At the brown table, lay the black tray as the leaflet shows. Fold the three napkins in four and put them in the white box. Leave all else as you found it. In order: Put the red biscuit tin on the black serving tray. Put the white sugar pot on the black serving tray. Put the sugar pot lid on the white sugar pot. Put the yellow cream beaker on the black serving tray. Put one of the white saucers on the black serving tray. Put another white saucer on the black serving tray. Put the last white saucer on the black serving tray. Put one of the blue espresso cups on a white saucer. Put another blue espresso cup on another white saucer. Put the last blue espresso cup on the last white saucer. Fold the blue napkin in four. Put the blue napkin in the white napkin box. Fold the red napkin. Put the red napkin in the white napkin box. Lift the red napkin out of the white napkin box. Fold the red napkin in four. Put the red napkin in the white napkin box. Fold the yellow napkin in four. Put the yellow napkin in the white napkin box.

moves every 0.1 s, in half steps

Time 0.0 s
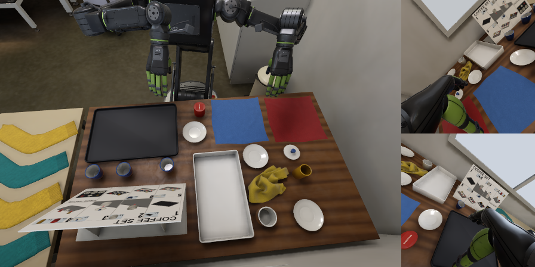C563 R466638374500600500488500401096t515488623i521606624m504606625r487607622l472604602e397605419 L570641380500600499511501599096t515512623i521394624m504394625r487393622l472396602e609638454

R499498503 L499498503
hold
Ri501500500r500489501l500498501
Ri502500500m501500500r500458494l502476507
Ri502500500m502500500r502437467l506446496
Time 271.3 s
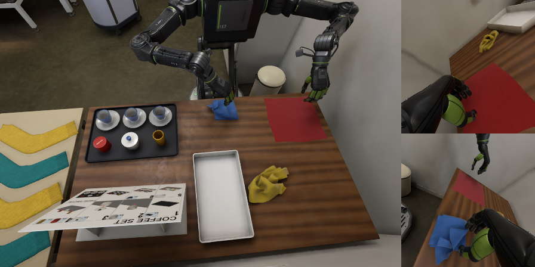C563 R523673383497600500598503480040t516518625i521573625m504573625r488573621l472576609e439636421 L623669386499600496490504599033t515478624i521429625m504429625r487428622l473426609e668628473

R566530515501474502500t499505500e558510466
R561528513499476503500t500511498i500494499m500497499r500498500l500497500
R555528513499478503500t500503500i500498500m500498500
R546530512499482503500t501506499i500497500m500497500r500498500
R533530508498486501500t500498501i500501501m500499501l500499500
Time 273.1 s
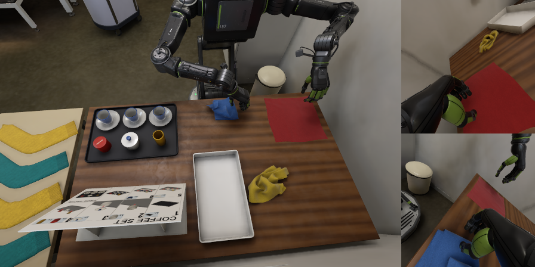C563 R546691388493600499599507510028t515526625i521569626m504569626r488569621l472571609e458644414 L623669386499600496490504599033t515478624i521429625m504429625r487428622l473426609e668628473

L494496502
hold
hold
hold
R498502501
R498504501
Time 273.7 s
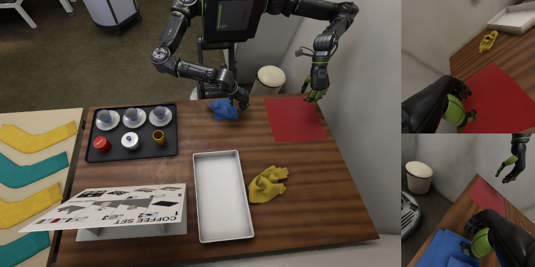C563 R545691388493600499599507510028t515526625i521569626m504569626r488569621l472571609e457644414 L623669386499600496490504599033t515478624i521429625m504429625r487428622l473426609e668628473

R500510500
R501514502
R499516503
R498514501
R500510500
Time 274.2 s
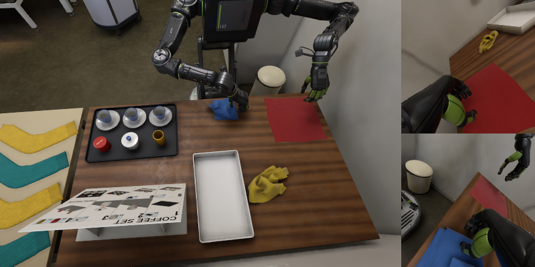C563 R545695388493600499599507510028t515526625i521569626m504569626r488569621l472571609e458646414 L623669386499600496490504599033t515478624i521429625m504429625r487428622l473426609e668628473

R500508500
R498508501
R497506503
hold
R498502501
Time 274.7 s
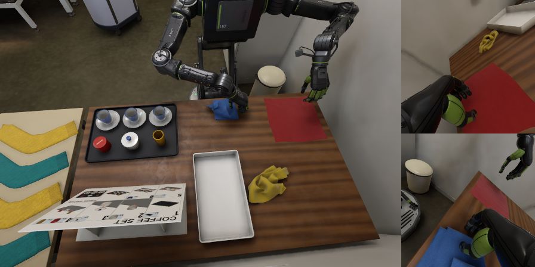C563 R546697388493600499599507510028t515526625i521568626m504569626r488569621l472571609e458647414 L623669386499600496490504599033t515478624i521429625m504429625r487428622l473426609e668628473

R498502501
Ri501500500
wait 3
Rt500501500i500499500m500499500r500499500l500499500
R496502501m500499500
R496504501r500495500l500495500
R494504502t500507498i500496499m500498499r500493500l500493500
Rt501512497i499493499m500496499
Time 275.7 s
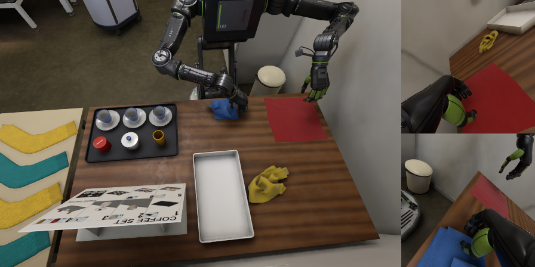C563 R546697388493600499599507510022t515530624i521566625m504567625r488563621l472565609e458648414 L623669386499600496489504599033t515478624i521429625m504429625r487428622l473426609e668628473

R492504501t501517495i499490497m500495498
Rt501511497i500493498
R494500500t501509497i500495498m500497499r500499500l500499500
R494498500t500506498i500496499m500497500r500498500l500498500
hold
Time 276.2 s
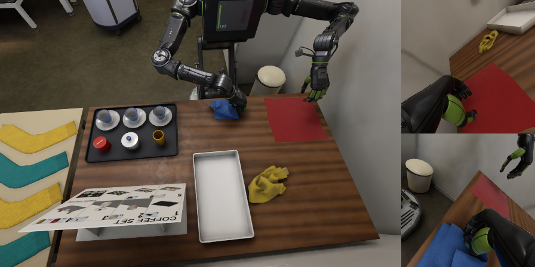C563 R544698387493600499599507510000t516544620i521558623m504560623r488560621l472562609e457648415 L623669386499600496490504599033t515478624i521429625m504429625r487428622l473426609e668628473

R496498501t500505499i500496500m500498500r500498500l500498500
R496498501m500498500r500498500l500498500
R494498502t501506498i500495499m500498500r500498500l500498500
Rt501506498i500494498m500497500r500497500l501497500
R494500500t501506498i500493498
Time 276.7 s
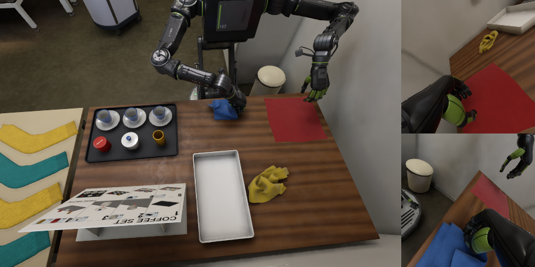C563 R544697387493600499599507510000t516546620i521558624m504557624r488557621l472559609e457648415 L623669386499600496490504599033t515478624i521429625m504429625r487428622l473426609e668628473

Rt501506498m500498500
Rt501507497m500498499r500498500l500499500
R496500501i499492498m500498499l500498500
hold
R496500501m500498500
Rt501508497i499492497r500499500
R496500501m500498500l500499500
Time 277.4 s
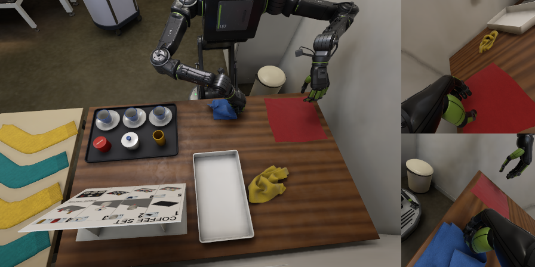C563 R543697387493600499599507510000t516546620i521557625m504555624r488554621l473556609e456648415 L623669386499600496490504599033t515478624i521429625m504429625r487428622l473426609e668628473

hold
Rt501509497i500491497m500498499r500499500
hold
Rm500497499l500499500
R496498501t501509496i499491497r500499500
R496494501
R496488501i499490497r500499500l500499500e500486496
R496482501t501510496e499486496
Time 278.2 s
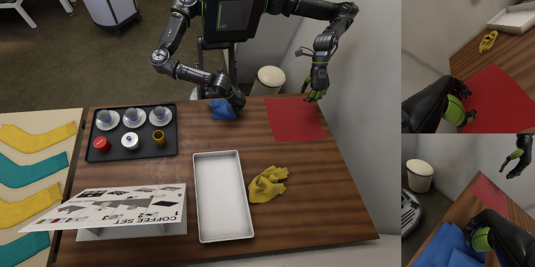C563 R543696387493600499599507510000t515547621i521556625m504554624r488552622l472554609e456646415 L623669386499600496490504599033t515478624i521429625m504429625r487428622l473426609e668628473

R496480501m501497499r500499500
R496480501
R496480501m500497499l500499500
R496480501r500499500
R496480501i499491496
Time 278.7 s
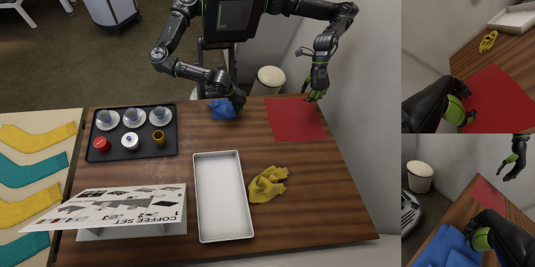C563 R542691387493600499599507510000t514549620i521555625m504553624r488551622l472553609e455644415 L623669386499600496490504599033t515478624i521429625m504429625r487428622l473426609e668628473

R496482501
R496488501
R496492501
hold
hold
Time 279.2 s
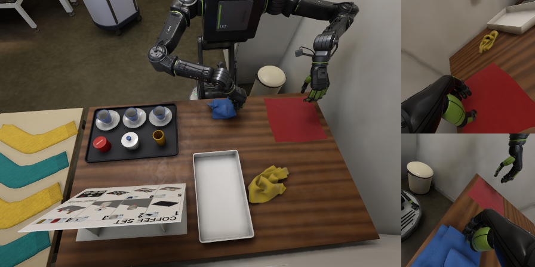C563 R542689387493600499599507510000t514549620i521555625m504553624r488551622l472553609e455643414 L623669386499600496490504599033t515478624i521429625m504429625r487428622l473426609e668628473

hold
hold
hold
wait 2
R496496501
R496492501
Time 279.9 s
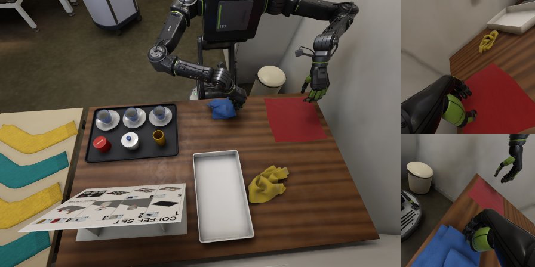C563 R542689387493600500599507510000t514549620i521555625m504553624r488551622l472553609e455643414 L623669386499600496490504599033t515478624i521429625m504429625r487428622l473426609e668628473

R494486500
R492480501
R489476500
R487472501
R487470501
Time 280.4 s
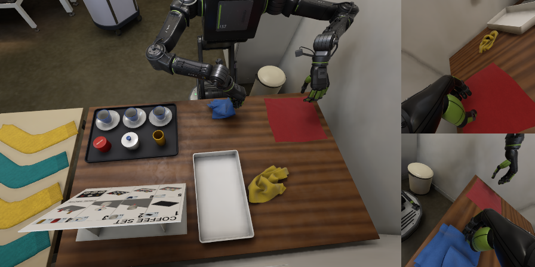C563 R540684387493600499599507510000t514549620i521555625m504553624r488551622l472553609e453641415 L623669386499600496490504599033t515478624i521429625m504429625r487428622l473426609e668628473

R487470499
R487472499
R487472499
R487472499501498497500
R486472497500498496500
